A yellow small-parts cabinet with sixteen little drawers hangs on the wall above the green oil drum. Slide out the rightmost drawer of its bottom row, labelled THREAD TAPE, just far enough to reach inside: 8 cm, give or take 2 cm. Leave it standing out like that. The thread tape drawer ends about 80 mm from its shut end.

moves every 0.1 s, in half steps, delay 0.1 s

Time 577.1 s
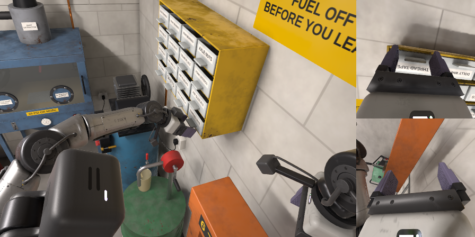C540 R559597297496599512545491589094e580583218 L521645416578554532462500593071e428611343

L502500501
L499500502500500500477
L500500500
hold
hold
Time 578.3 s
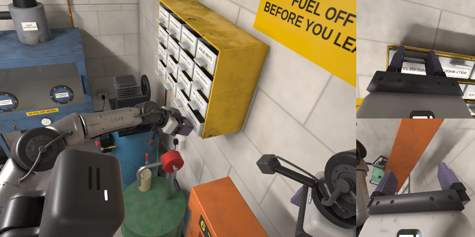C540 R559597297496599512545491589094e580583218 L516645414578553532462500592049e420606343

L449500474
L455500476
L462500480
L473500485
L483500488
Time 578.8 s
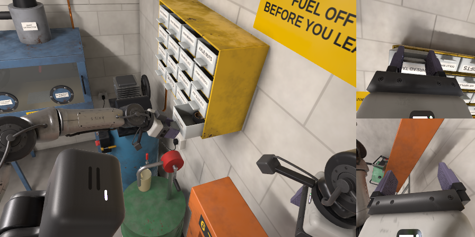C540 R559597297496599512545491589094e580583218 L506645410578553533462500592049e410601342

L490500491
L494500494
hold
hold
L500500500500500500500
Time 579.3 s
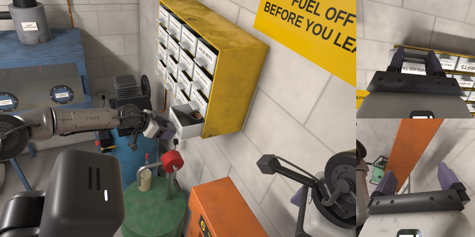C540 R559597297496599512545491589094e580583218 L503645409578553533462500592050e407600342

hold
hold
hold
L500500500500500500510
hold
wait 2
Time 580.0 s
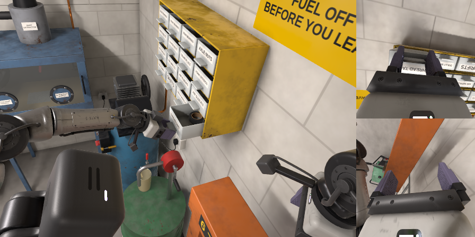C540 R559597297496599512545491589094e580583218 L503645409578553532462500592049e407600342

hold
hold
L498500499500500500512
L484500491
L466498481
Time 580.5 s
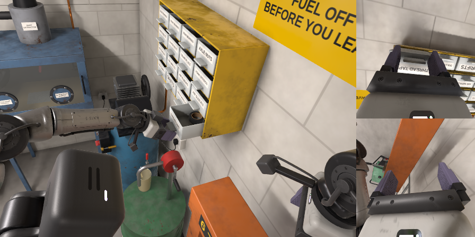C540 R559597297496599512545491589094e580583218 L503645409578553532462500592071e406600341

L445494475
L430488470500502500500
L425482471
L431480472
L450482480
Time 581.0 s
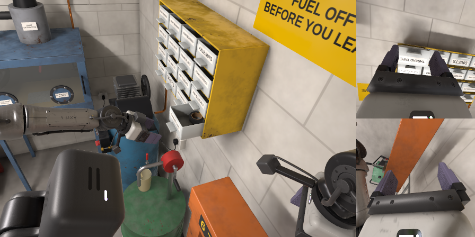C540 R559597297496599512545491589094e580583218 L488643402578553532462500593071e391594338

L466486487
L483494493
hold
hold
hold
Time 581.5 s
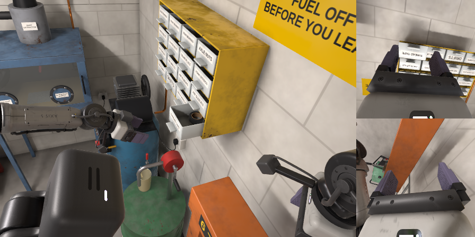C540 R559597297496599512545491589094e580583218 L480640399578553532462500593071e383591334

L500500500
hold
hold
hold
hold
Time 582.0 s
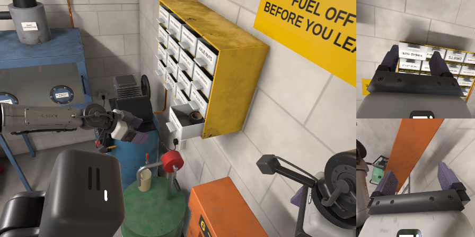C540 R559597297496599512545491589094e580583218 L480640399578553532462500593071e383591334

hold
hold
hold
hold
hold
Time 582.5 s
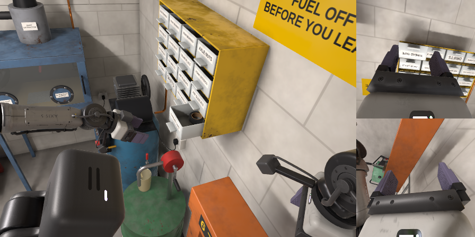C540 R559597297496599512545491589094e580583218 L480640399578553532462500593071e383591334

done
